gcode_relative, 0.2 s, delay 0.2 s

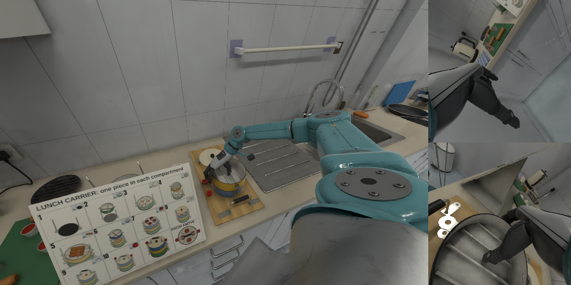R 423 -383 85, -2 -2 -100, 39 92 -3, 78, tips 15 0 124, 24 93 126, 6 93 126. L 219 585 98, 7 18 -98, -91 42 1, 72, tips 15 12 123, 15 -105 124, 6 -43 74. Base. Head -43 38. Camera 110 -59 631, 58 -54 -61, -68 -73 0

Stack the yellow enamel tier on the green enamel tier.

T1 G91 G1 X0.0 Y0.0 Z0.0 A0.0 B0.0 C0.0 S70.6
T1 M100 (thumb) -0.1 4.9 -0.3
T1 M100 (index) 0.0 -3.2 0.0
T1 M100 (middle) 0.0 -5.5 0.0
